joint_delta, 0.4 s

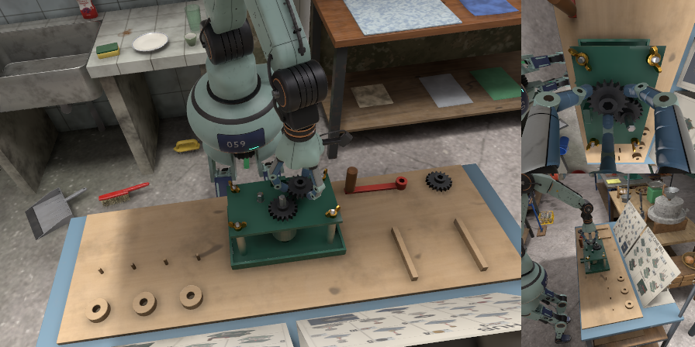R joints -16 15 110 -2 48 47, 419 118 162, 1 1 -100, 86 -50 0, 51, tips 0 -33 146, 29 17 146, -29 17 146. Torso joints 277. Base. Camera 954 20 795, -68 2 -74, 11 99 -8

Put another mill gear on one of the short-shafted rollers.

R500508505499486501485t500523491i473483486m527483487 B500500500
